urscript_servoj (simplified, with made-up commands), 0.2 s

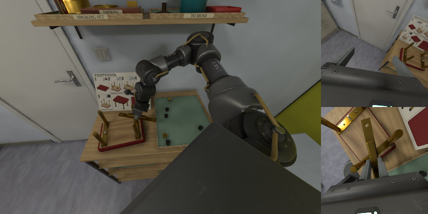R joints 103 41 -110 124 -61 -11 -47, 498 -210 1006, 27 20 -94, 60 -80 0, 19. L joints 2 108 27 138 -55 -6 -47, 473 393 1266, 79 -17 -59, -27 -96 -9, 110. Torso joints 790. Base. Head -41 46. Camera 111 -53 1487, 52 -45 -72, -66 -76 0
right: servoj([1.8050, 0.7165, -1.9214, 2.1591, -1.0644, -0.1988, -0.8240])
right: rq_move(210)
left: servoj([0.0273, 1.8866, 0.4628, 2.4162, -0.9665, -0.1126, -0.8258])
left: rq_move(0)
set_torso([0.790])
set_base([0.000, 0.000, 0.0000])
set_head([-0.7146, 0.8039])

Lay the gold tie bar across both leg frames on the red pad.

right: servoj([1.7270, 0.6319, -1.9096, 2.0158, -0.9950, -0.1751, -1.0390])
right: rq_move(255)
left: servoj([0.0276, 1.8856, 0.4626, 2.4160, -0.9664, -0.1123, -0.8267])
set_head([-0.7135, 0.8038])
